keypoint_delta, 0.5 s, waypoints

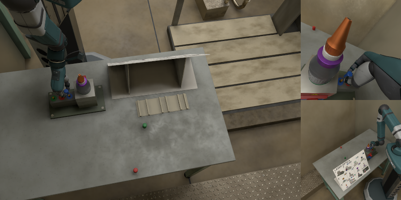R -267 1162 478, 13 99 -3, -27 0 -96, 6, tips 15 32 124, 15 61 125, 7 45 63. Base. Camera 1296, 7 93 36, 100 -8 0

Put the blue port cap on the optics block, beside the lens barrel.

R498512502500500493503500504t500503499i500497499m500499505 B500500500
